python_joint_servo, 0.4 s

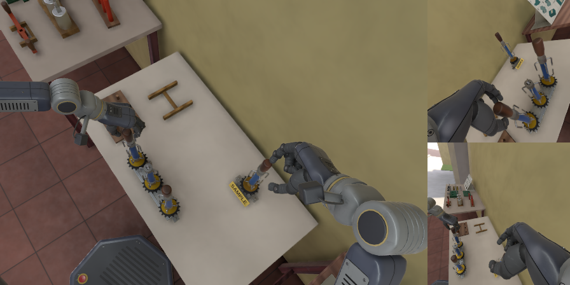R joints 58 79 -50 91 100 -91 12, 476 -211 1391, -21 37 -90, 87 49 0, 24, tips 15 20 124, 15 74 125, 7 43 74, -10 40 66, -22 39 60. L joints 71 70 -115 100 73 -34 -14, 443 202 1057, 0 0 -100, -69 72 0, 38, tips 15 -20 124, 23 -73 126, 7 -73 126, -10 -40 66, -21 -40 59. Torso joints 828. Base. Camera 232 -172 1946, 37 15 -92, 59 -80 10
right.servo_j([1.016, 1.383, -0.878, 1.583, 1.748, -1.584, 0.203])
right.gripper.move(0.024)
right.move_thumb(0.015, 0.020, 0.124)
right.move_index(0.015, 0.074, 0.125)
right.move_middle(0.007, 0.043, 0.074)
right.move_ring(-0.010, 0.040, 0.066)
right.move_little(-0.022, 0.039, 0.060)
left.servo_j([1.233, 1.228, -2.003, 1.746, 1.283, -0.595, -0.238])
left.gripper.move(0.038)
left.move_thumb(0.015, -0.020, 0.124)
left.move_index(0.023, -0.073, 0.126)
left.move_middle(0.007, -0.073, 0.126)
left.move_ring(-0.010, -0.040, 0.066)
left.move_little(-0.021, -0.040, 0.059)
torso.move(0.828)
base.move(0.000, 0.000, 0.000)

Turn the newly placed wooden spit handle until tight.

right.servo_j([1.016, 1.382, -0.877, 1.582, 1.748, -1.584, 0.202])
right.move_index(0.015, 0.073, 0.125)
right.move_middle(0.006, 0.044, 0.073)
right.move_little(-0.021, 0.039, 0.059)
left.servo_j([1.347, 0.892, -1.929, 1.909, 0.458, -0.971, 0.625])
left.move_thumb(0.014, -0.020, 0.124)
left.move_index(0.024, -0.074, 0.126)
left.move_little(-0.021, -0.039, 0.060)
base.move(0.000, 0.000, -0.001)
